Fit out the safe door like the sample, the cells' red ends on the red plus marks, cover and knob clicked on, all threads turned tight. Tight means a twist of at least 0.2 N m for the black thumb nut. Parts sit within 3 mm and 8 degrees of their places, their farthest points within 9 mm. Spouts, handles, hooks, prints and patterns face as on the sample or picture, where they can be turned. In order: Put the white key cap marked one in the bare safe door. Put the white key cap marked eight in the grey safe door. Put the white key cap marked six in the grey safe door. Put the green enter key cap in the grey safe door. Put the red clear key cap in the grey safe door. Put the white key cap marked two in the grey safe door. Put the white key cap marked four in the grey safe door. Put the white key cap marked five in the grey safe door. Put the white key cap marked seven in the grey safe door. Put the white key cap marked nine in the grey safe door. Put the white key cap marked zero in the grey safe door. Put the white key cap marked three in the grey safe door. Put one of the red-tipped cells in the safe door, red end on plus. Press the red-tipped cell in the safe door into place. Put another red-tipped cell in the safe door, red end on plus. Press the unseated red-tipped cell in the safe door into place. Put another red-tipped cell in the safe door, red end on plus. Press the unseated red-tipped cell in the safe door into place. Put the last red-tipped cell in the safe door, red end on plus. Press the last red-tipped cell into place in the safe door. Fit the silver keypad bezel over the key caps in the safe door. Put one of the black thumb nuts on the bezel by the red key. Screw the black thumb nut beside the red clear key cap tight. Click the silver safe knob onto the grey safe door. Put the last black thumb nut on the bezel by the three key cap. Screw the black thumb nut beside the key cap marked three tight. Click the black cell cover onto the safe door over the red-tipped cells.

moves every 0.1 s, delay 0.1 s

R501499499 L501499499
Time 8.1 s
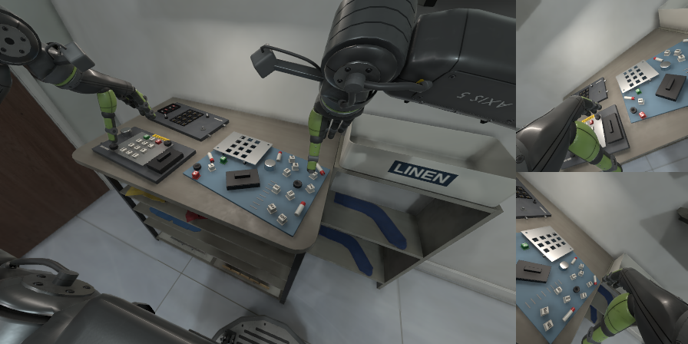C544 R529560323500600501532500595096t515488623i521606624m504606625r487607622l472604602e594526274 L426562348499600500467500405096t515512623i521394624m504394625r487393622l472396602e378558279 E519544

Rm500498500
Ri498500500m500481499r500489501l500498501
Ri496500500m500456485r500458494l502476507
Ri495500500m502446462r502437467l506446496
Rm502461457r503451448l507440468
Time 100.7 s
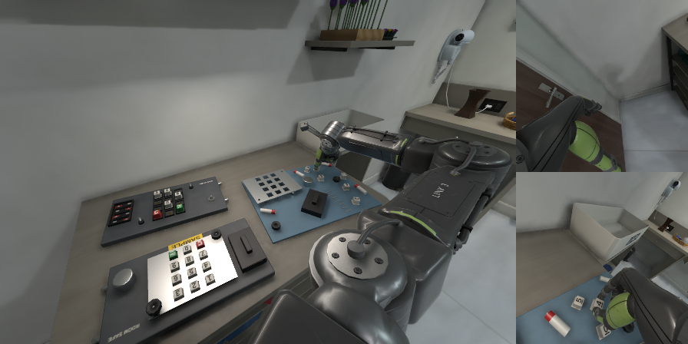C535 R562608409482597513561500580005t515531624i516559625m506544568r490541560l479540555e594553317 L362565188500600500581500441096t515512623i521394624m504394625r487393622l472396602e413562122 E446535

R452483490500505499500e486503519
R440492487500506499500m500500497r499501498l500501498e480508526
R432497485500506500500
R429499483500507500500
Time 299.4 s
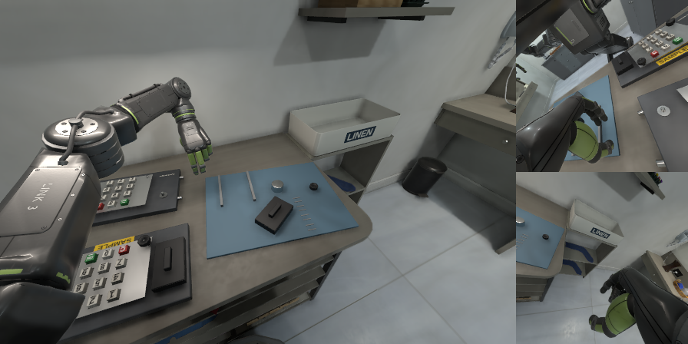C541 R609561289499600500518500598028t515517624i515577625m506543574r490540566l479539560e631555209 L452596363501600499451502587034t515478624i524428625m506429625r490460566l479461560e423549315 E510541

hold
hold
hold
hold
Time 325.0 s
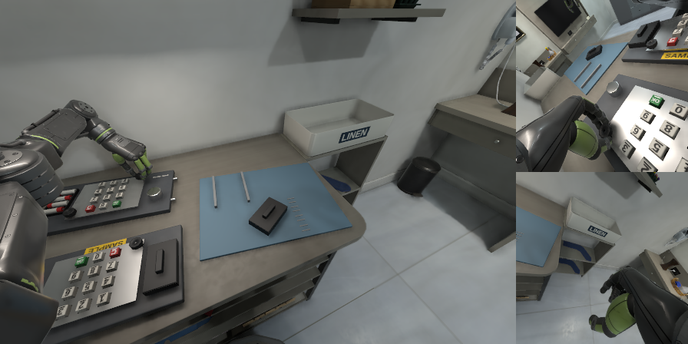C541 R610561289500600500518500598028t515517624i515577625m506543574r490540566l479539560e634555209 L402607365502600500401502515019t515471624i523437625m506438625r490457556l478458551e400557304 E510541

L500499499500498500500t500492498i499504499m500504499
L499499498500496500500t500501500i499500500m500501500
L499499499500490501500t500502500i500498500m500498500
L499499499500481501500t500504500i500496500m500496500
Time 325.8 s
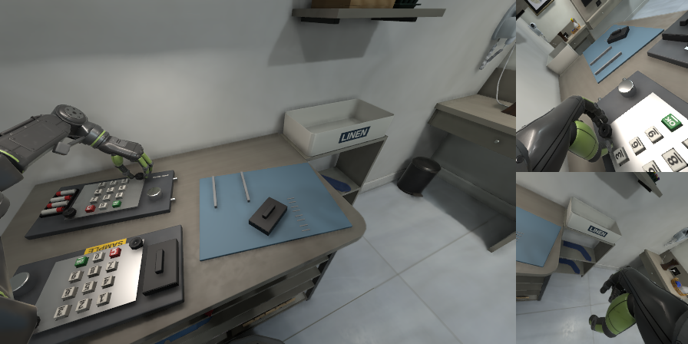C541 R610561289500600500518500598028t515517624i515577625m506543574r490540566l479539560e634555209 L401607365500600499404500472029t515476624i523431626m506433626r490457556l478458551e385557289 E510541

L501499499501455499500
L501499500501457499500t500499500r501503504l501502505
L501499500500459499500r501503504l501501503
L501499500500461500500r500502504l501501506
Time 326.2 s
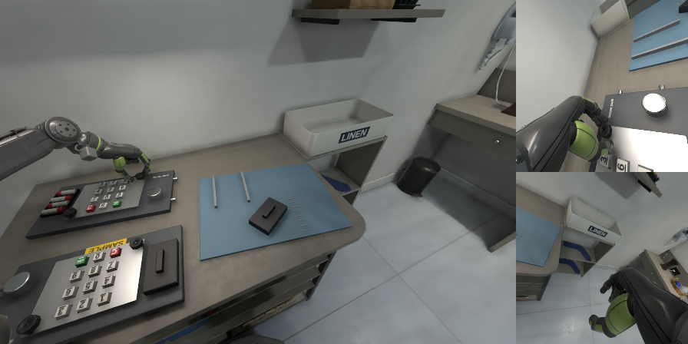C541 R610561289500600500518500598028t515517624i515577625m506543574r490540566l479539560e634555209 L401607365500600500442500418030t515476624i523431626m506431626r490458559l478460553e376556273 E510541

L501499500500461500500
L501499500500460500500r500500502l501500504
L500499500500460500500r500500502
L500499501500457500500r500500502l500500501e507494514
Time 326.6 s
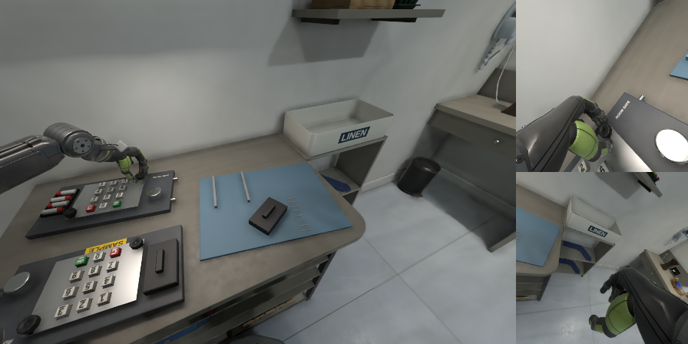C541 R610561289500600500518500598028t515517624i515577625m506543574r490540566l479539560e634555209 L402607365500600500497500400029t515476624i523431626m506431626r490461563l479461559e374557270 E510541

L500500501500453500500r500500502
L500499501500449500500
L500500500500445500500r500499501e523490539
L499499501500442500500
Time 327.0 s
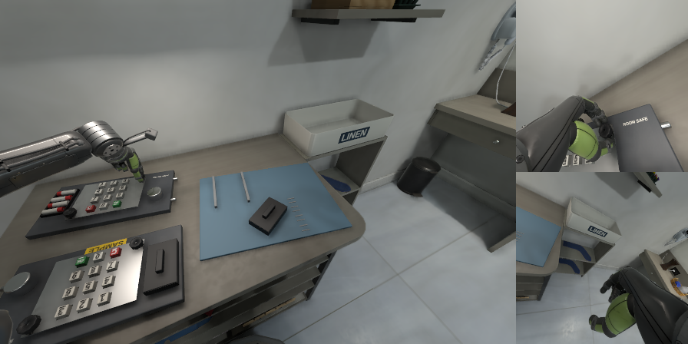C541 R610561289500600500518500598028t515517624i515577625m506543574r490540566l479539560e634555209 L401607365501600500561500420029t515476624i523431626m506431626r490461565l478461560e378554278 E510541

L499499501499441500500
L500500500498446500500
L501499499499457500500
L501499499499471500500
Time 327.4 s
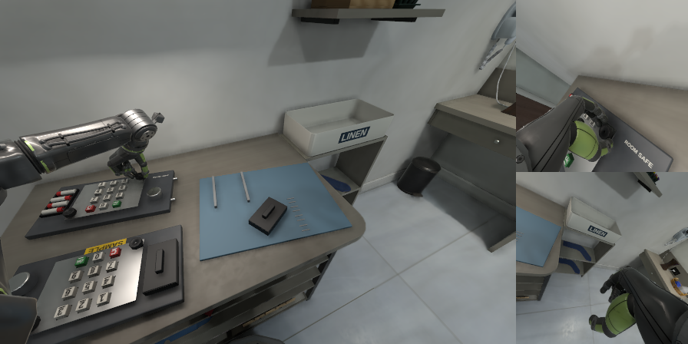C541 R610561289500600500518500598028t515517624i515577625m506543574r490540566l479539560e634555209 L401607365501600501600499491029t515476624i523431626m506431626r490460566l478461560e391552295 E510541

L500500499499486500500
hold
hold
hold
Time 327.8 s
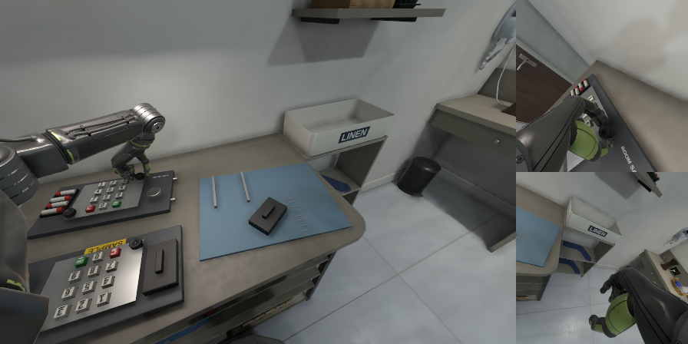C541 R610561289500600500518500598028t515517624i515577625m506543574r490540566l479539560e634555209 L401607365500600500598500518029t515476624i523431626m506431626r490460566l478461560e396553300 E510541

L500499499500502500500t500495500i500506500m500506500
L500499499500504500500e498496498
Lt500495500
L500499499500503500500t500494499i500504499m500504498
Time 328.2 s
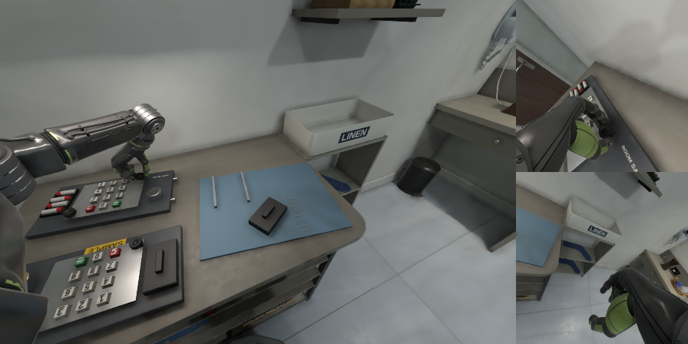C541 R610561289500600500518500598028t515517624i515577625m506543574r490540566l479539560e634555209 L401607365500600500599500514022t515473625i523435626m506435626r490460566l478461560e396552300 E510541

L500499499500511500500t501481494i499509497m499510495r500500498l500500498
L500499500500523500500t503470488i498515494m499515493r500500497l501500497
L500499499501538500500r500500497
L499499499501551500500t503471489i498515495m500515494r500500497l501499497
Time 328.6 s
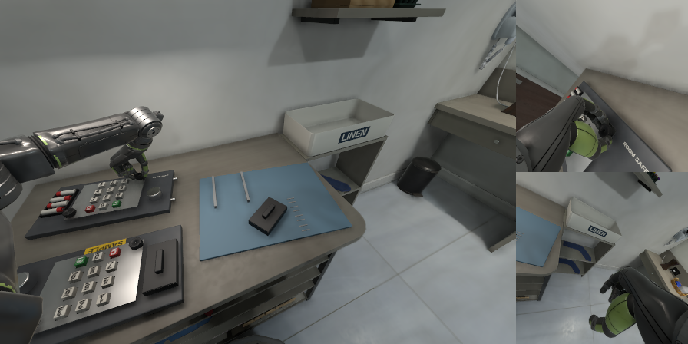C541 R610561289500600500518500598028t515517624i515577625m506543574r490540566l479539560e634555209 L402607365500600500599500490018t515470624i524437625m506437625r490460564l479461557e392552297 E510541

L499499499500556500500r500500497e467503457
L500499499500557500500t502472489r500500497l500500498
L500499500500555499500t501476491i497513496m499512495r500500497l500500498
L500499499500552499500t501482494i498510497m499510496l500500498
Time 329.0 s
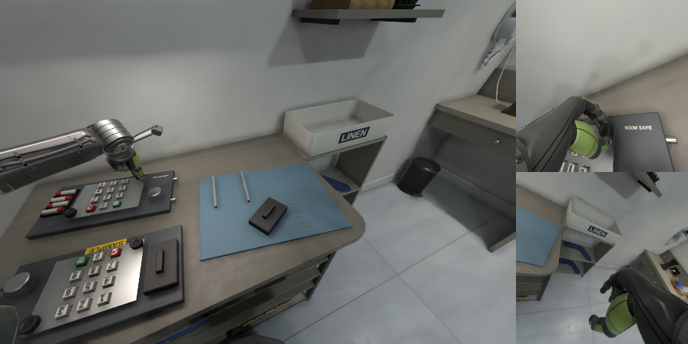C541 R610561289500600500518500598028t515517624i515577625m506543574r490540566l479539560e634555209 L401607365500600500561500421018t516470624i525437625m506437625r490460560l479460554e380554281 E510541

L500499499501547500500t500485496i498508498m500508497r500499497l500499498
L500499499501543500500t500488496m500507497l500499498
L500499499500541499500t500489497i499507498m500507498
L500499500500539499500t500490497r499499499l500499499
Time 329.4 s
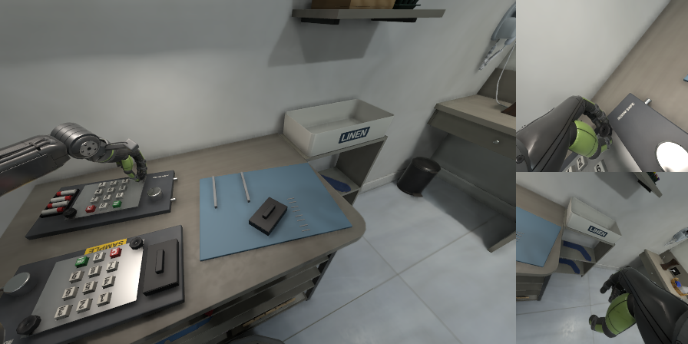C541 R610561289500600500518500598028t515517624i515577625m506543574r490540566l479539560e634555209 L402607365499600500496500400019t516470624i524436626m506436626r490459557l479459552e374556270 E510541

L500499500500538499500t500486496i498509497m500509497
L500499499500539500500t500485495i498510497m500509496r499498499
L500499499500541500500t500484495e510497520
L500499500500543500500t501483495m500510496
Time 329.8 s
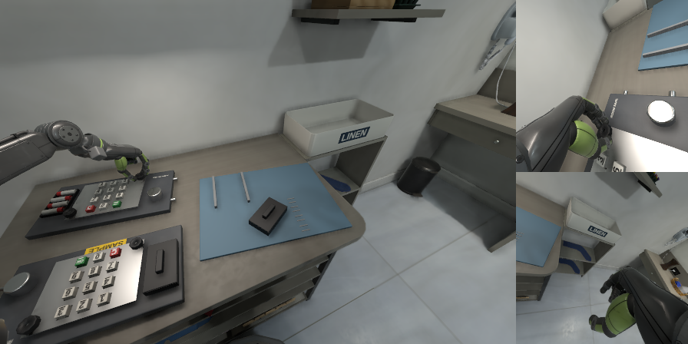C541 R610561289500600500518500598028t515517624i515577625m506543574r490540566l479539560e634555209 L402608365500600500442500418019t515470624i524436626m506436626r490458556l478458551e375557272 E510541

L500498500499545500500t501481494i498511497
L500499499499547500500
L500499499500549500500i498511496
L500499499500544500500t501482494
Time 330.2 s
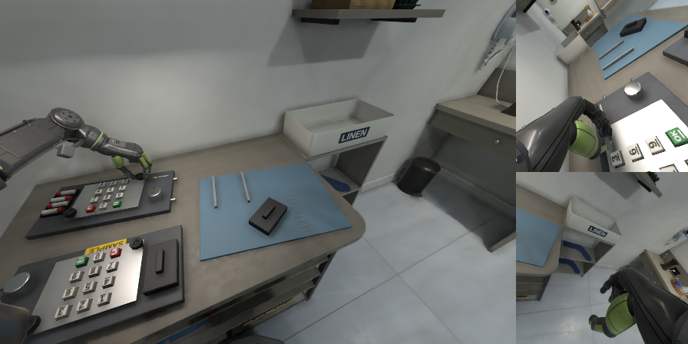C541 R610561289500600500518500598028t515517624i515577625m506543574r490540566l479539560e634556209 L402608365501600500404501473019t515470624i524437626m506436626r490457556l478458551e383557286 E510541

L500499499500535500500t501483495
L500498499500521500500t501482494
Lt501480493m500511495
hold
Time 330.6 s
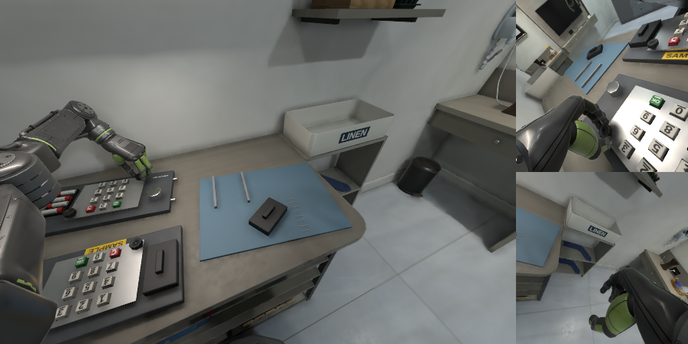C541 R610561289500600500518500598028t515517624i515577625m506543574r490540566l479539560e634555209 L402608365502600500401502515019t515471624i524437625m506437626r490457556l478458551e399558303 E510541

hold
Lt501479493i498511497m500510496
Lt501478493
hold
Lt501479493
Lt501481494i499510497m500510496
Lt501483495m500509497
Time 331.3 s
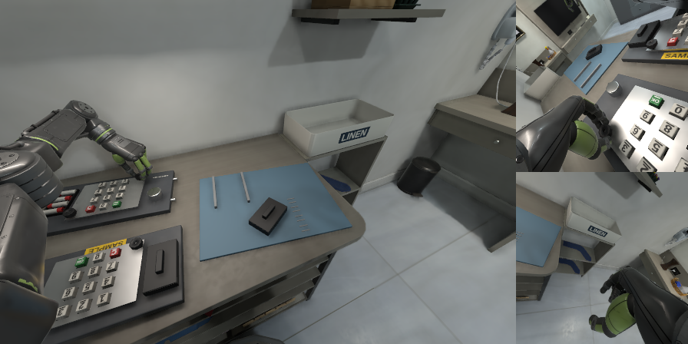C541 R610561289500600500518500598028t515517624i515577625m506543574r490540566l479539560e634556209 L402608365501600500401501515019t515471624i523437626m506437626r490457556l478458551e400558303 E510541

Li499509497
Lt501485495m500508496
L500498498500499500500t500491498i499505499m500505498
L500498498500497500500t500499500i500501500m500501500
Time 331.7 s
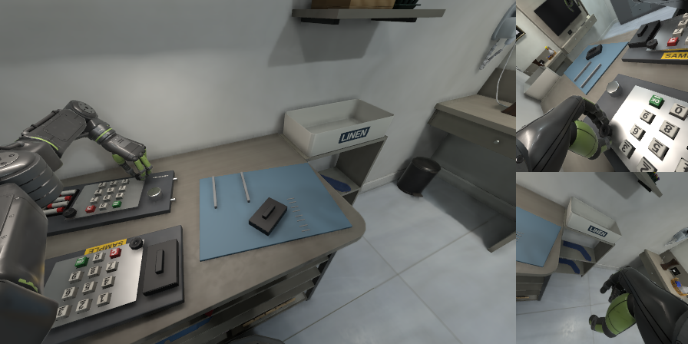C541 R610561289500600500518500598028t515517624i515577625m506543574r490540566l479539560e634556209 L402608365501600500401501515019t515471624i524437626m506437626r490457556l478458551e400558303 E510541

L499498499500491500500t500502500i500498500m500498500
L499499499500483500500t500503500i500496500m500496500
L499499498500473500500t501504500i499493500m500494500r500501502l500501501
Re500500501 L499499498500462500500t501503500m500496500r500502504l501502503e461496456
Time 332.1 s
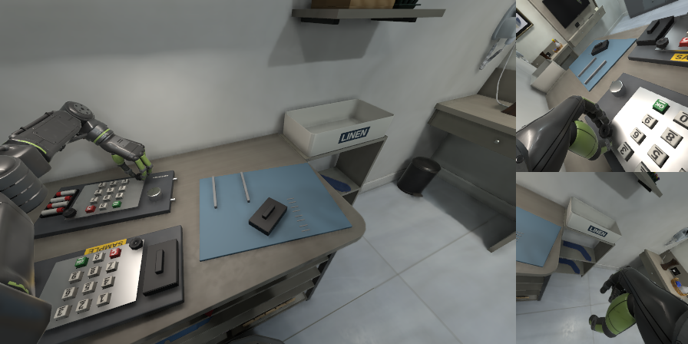C541 R610561289500600500518500598028t515517624i515577625m506543574r490540566l479539560e634556209 L401608365501600500400501501024t514473624i525435626m506434626r490457556l478458551e394558298 E510541

L500498499501455500500t500501500i500498500r500501503l501502505
L501498499501453500500m500500499r500501506l500501503
L501498499501453500500l500500502
L501499500501455499500r500501505l500500502
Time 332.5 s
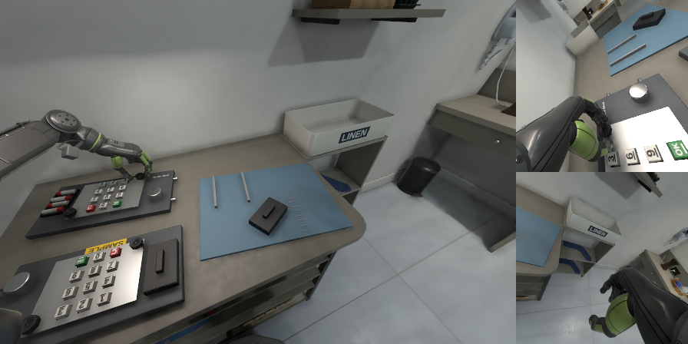C541 R610561289500600500518500598028t515517624i515577625m506543574r490540566l479539560e634555209 L401607365500600500418500443031t515476624i524430626m506430626r490459561l478461555e379557280 E510541

L502499500501458499500r500500502
L502499500500460499500r500500502l501500502
L501499500500460500500
L500499500500460500500l501500502
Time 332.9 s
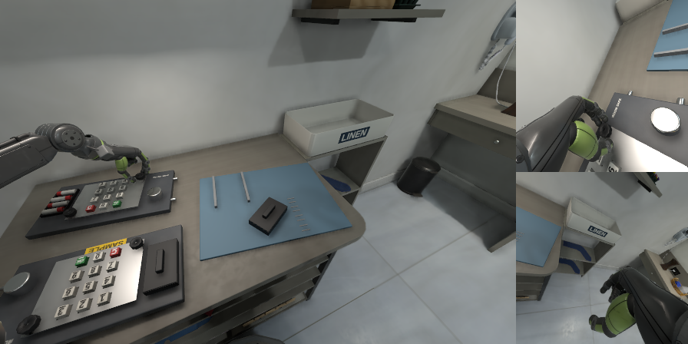C541 R610561289500600500518500598028t515517624i515577625m506543574r490540566l479539560e634555209 L402607365500600500467500405030t515476624i524430626m506430625r490460565l478461557e374557270 E510541

L500499500500460500500
L500500501500456500500e507495515
L500500501500451500500
L500499501500447500500
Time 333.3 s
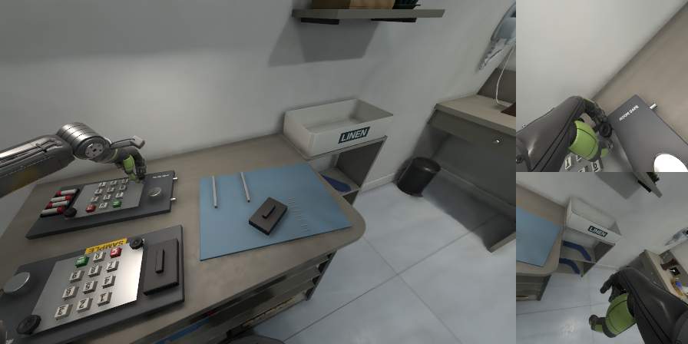C541 R610561289500600500518500598028t515517624i515577625m506543574r490540566l479539560e634555209 L401608365500600500528500404030t515476624i524430626m506430625r490460566l479461559e375557272 E510541

L500500501500444500500e523492539
L500499501499442500500
L500498501499442500500
L501499500499448500500
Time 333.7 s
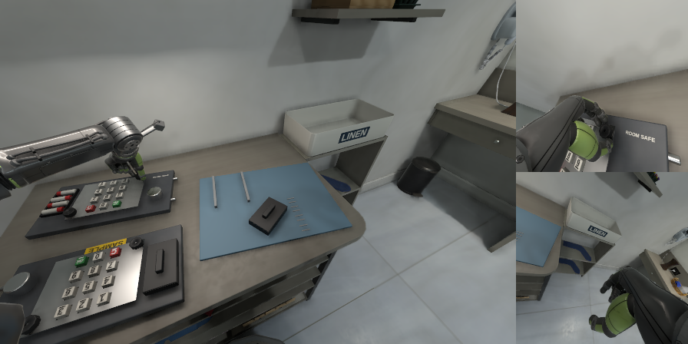C541 R610561289500600500518500598028t515517624i515577625m506543574r490540566l479539560e634555209 L401607365501600501589500454030t515476624i524430626m506430625r490460566l479461559e384553287 E510541

L500500499499458500500e527499528
L500499499499472500500
L500499499500487500500
hold
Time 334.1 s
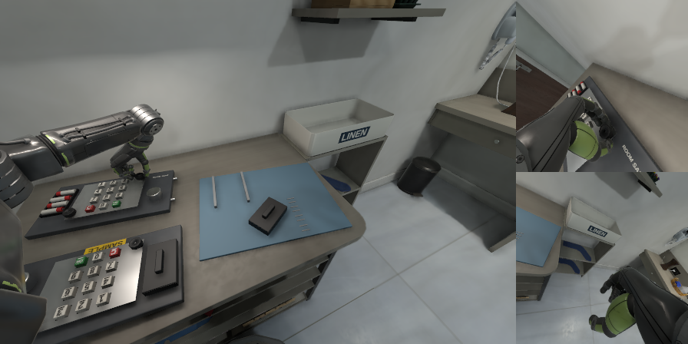C541 R610561289500600500518500598028t515517624i515577625m506543574r490540566l479539560e634555209 L401607365501600500599499514030t515476624i524430626m506430625r490460566l479461559e395553299 E510541

L499499499500500500500
hold
L500499500500501500500t500495500i499507499m500505500
L500499500500503500500
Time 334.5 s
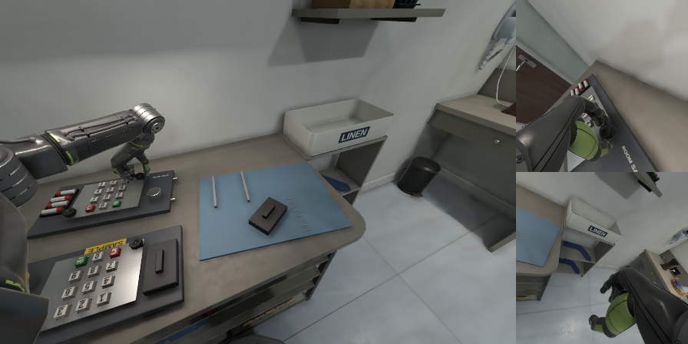C541 R610561289500600500518500598028t515517624i515577625m506543574r490540566l479539560e634555209 L401607365500600500599499517030t515476624i524431626m506430625r490460566l479461559e395553300 E510541

L500499499500504500500t500495500m500505500
Lt501495498m500502499
L500499499500507500500t502481494i499508497m499507497r500500498l500500498
L500499499500516500500t503470488i498515495m499512494r500500497
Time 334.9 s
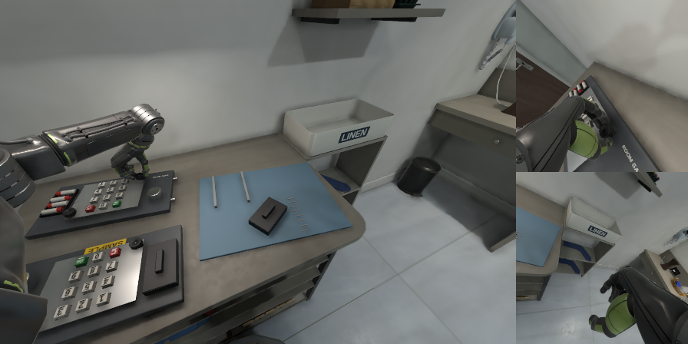C541 R610561289500600500518500598028t515517624i515577625m506543574r490540566l479539560e634555209 L402607365500600500599500512021t515472624i524435625m506436625r490460566l479461559e395553299 E510541

L499499499500530500500t503467486i498517494m499514494r500500497l501500497
L499499499500545500500i497518494r500500497
L499498499500554500500r500500497l501499498e468499460
L499498499500557500500r500500497l500500498
